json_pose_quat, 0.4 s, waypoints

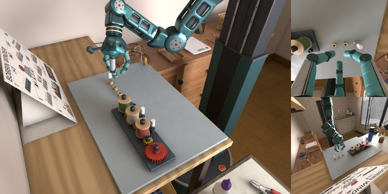R 491 -111 1040, 0 1 -100, -59 -81 -1, 27, tips 0 -22 153, 19 11 152, -19 11 153. Base. Camera 761 565 1537, -39 -64 -66, -86 51 1
{"arm": {"position": [0.491, -0.111, 1.040], "rotation": [0.003, -0.950, 0.311, 0.000], "gripper": 0.027, "thumb": [0.000, -0.022, 0.153], "index": [0.019, 0.011, 0.152], "middle": [-0.019, 0.011, 0.153]}, "base": [0.000, 0.000, 0.000]}

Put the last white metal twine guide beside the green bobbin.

{"arm": {"position": [0.494, -0.188, 1.014], "rotation": [-0.001, -0.947, 0.321, 0.000]}}
